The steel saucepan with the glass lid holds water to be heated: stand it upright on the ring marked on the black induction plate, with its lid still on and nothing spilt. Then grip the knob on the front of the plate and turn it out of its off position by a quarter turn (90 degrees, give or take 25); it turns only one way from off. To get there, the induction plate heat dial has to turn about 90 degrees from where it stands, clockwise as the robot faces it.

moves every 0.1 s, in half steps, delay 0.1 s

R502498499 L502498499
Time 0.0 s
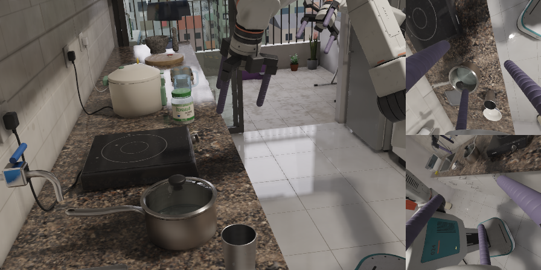C523 R595568610453544424414495550116e713573686 L512579485478595523597522501116e597509537

L499498496498504501500
L492498492496510501494
L479496484493524502500
L467496477488538505493
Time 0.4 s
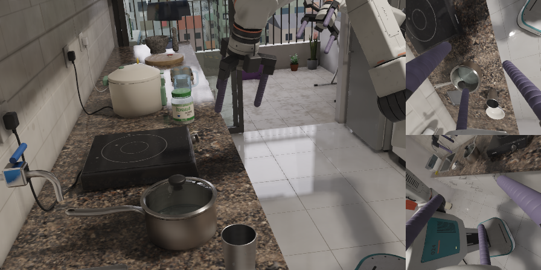C523 R595568610453544423414495550116e713573686 L511578485479595522597523494110e597509537

L456498470483548508500e458508478
L449500466479558509494e450512476
L445502465478562511500e452514472
L443506464478562511494e452516472
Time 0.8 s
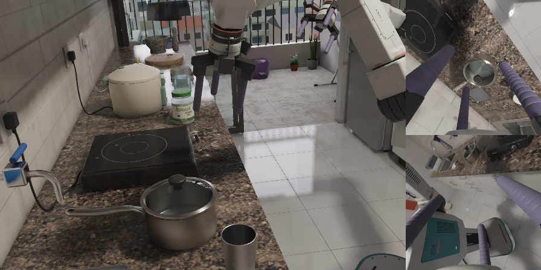C523 R595568610453544424414495550116e713573686 L500578478482597517585524453097e588510530

L444510462478560511500e453518475
L444512462478560511493e455520475
L444518462477562510500e456522478
L443522464477562510494e456522478
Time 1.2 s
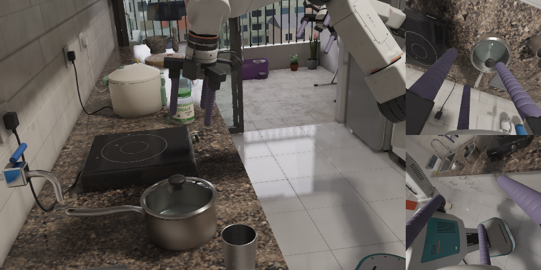C523 R595568610453544424414495550116e713574686 L489581470482598511557519420084e578514523

L443526464478562511500e458524478
L443530464478562511493e458526478
L442536462478562511500e461528477
L441538464478562513494e461530475
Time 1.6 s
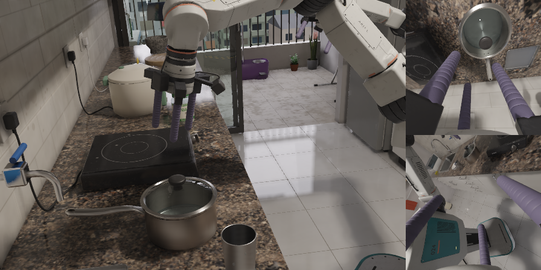C523 R595568610453544424414495550116e713573686 L474588461479598503505504400071e569519517

L443542464478562513500e463530476
L443546466477562510494
L443550466478560511500
L445554466478560511496
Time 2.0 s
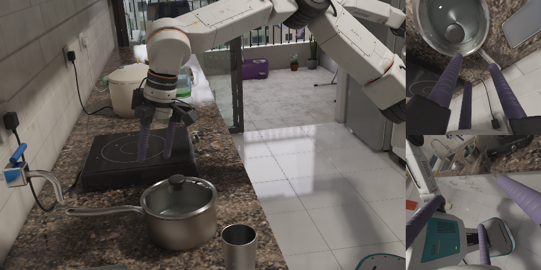C523 R595568610453544424414495550116e713573686 L463597454473596499463489408059e560525510

L450548470480554511500
L459540476485544510500e473532478
L471530484490530508500
L484518490492518506500
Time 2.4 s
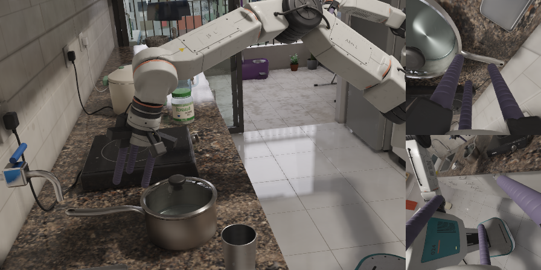C523 R594568610453544424414495550116e713573686 L450609447467594499429474435055e554532502

L495506497495510505500
L501500498
L502498501
hold
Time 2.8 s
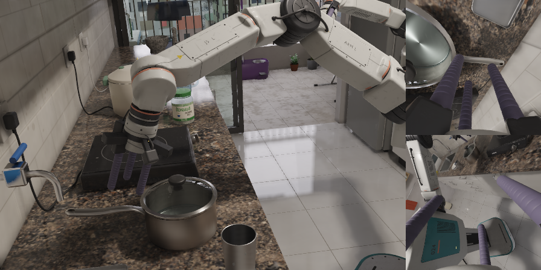C523 R595568610453544424414495550116e713573686 L448611446464593498425470441055e552534500

hold
hold
hold
L506492500
hold
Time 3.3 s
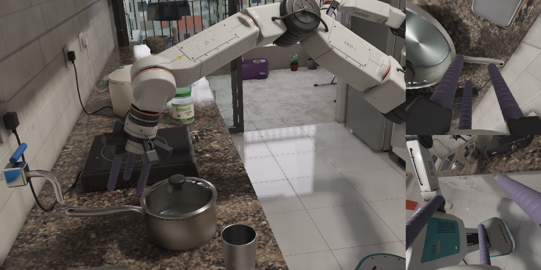C523 R594568610453544424414495550116e713573686 L448611446464593498425470440055e552534500

L506494502
hold
hold
L498508499501500496491
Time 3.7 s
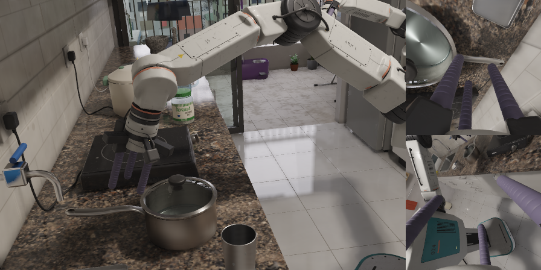C523 R594568610453544424414495550116e713573686 L449611446464593498426470440055e553533501

L494524500502500492500
L489544503504502486500
L484558506507502481500
L486566505508500479500
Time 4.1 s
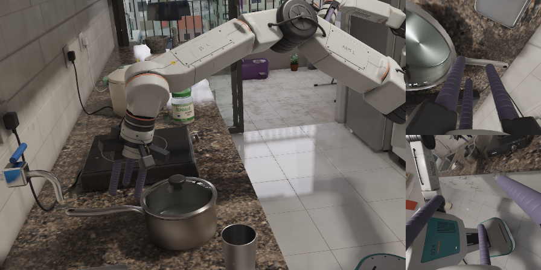C523 R595568610453544424414495550116e713573686 L447616446470595500424476440046e549539497

L495564503505500481490
L503556505505500483500
L506550508506500487500
L511546507505500489500
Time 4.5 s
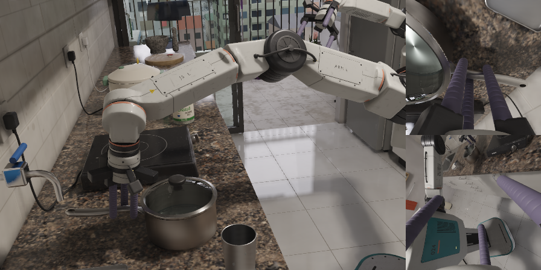C523 R594568610453544424414495550116e713573686 L445631447486599504421491439036e542554488

L511542507505500489500
L511534507505500491500
L511524505502500492500
L509512505502500494500
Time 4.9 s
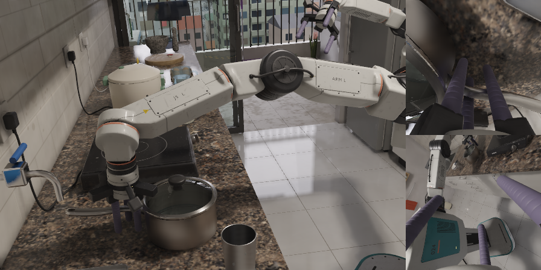C523 R594568610453544424414495550116e713573686 L446641449494600507421500439036e539564484

L510508503
hold
hold
L503496503500500500464
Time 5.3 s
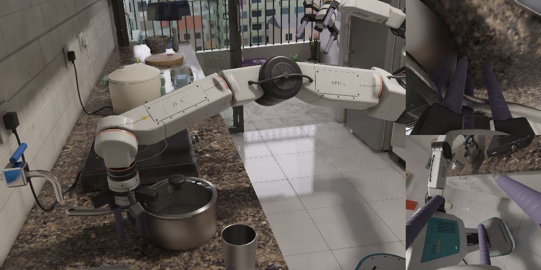C523 R594568610453544424414495550116e713573686 L447644449497600508421503439036e539566483

hold
hold
L504496501
hold
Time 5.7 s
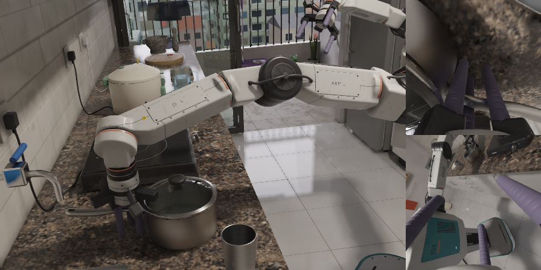C523 R594568610453544424414495550116e713573686 L447644449497600508421503439032e538567483

hold
L510496503501500498500
L518496503502500494500e499508504
L530496504503500490500e497506505
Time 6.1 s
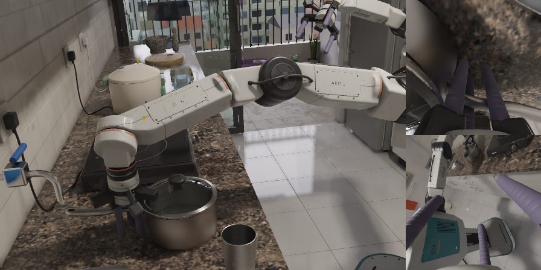C523 R594568610453544424414495550116e713573686 L447644449497600508421503439032e538566483

L542496507504500485500
L549496509505498481500
L549494509506500479500
L547492511506500477500
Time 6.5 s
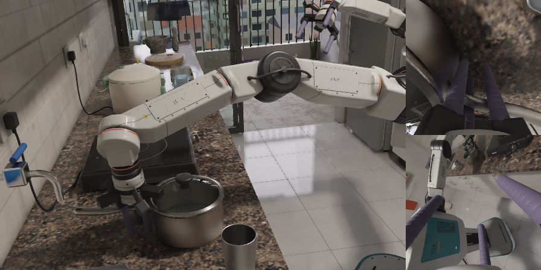C523 R594568610453544424414495550116e713573686 L452643450503600508421508439032e539564486

L543488510506500479500
L538480506503500482500
L531470506502500486500
L523458506501502490500
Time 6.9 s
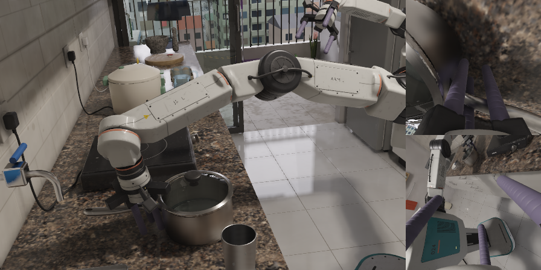C523 R594568610453544424414495550116e713573686 L460642450516598509423518439032e539563486

L519452507500502492500
L517460507
L514464504
L512476503
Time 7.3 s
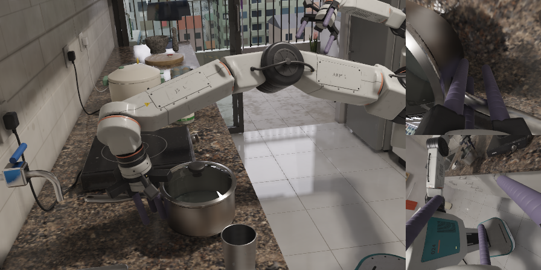C523 R594568610453544424414495550116e713573686 L462636451517598509423519440032e540559486

L511484505501500490500
L513492506
hold
L513490506502500492500
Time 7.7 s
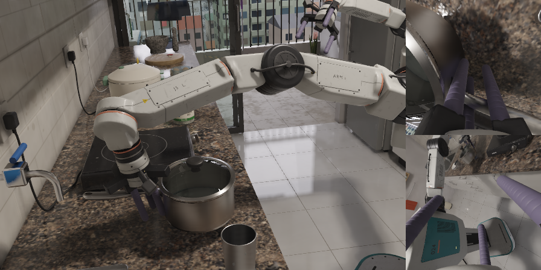C523 R594568610453544424414495550116e713573686 L462633450519598508423520439032e540560485

L515484512503496490500
L514480518500492492500
L511470530498486491500
L509458542497480489500
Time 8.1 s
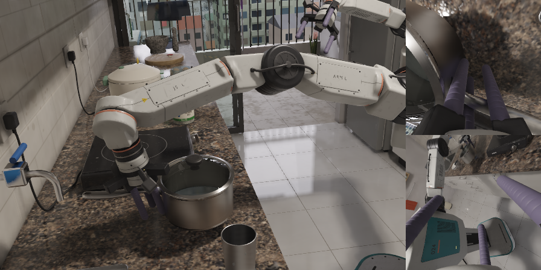C523 R594568610453544424414495550116e713573686 L462632452519598508425520437032e540559485

L509450552497474489500
L507446560496470491500
L504450563496466491500
L504458563498466491500e500492531
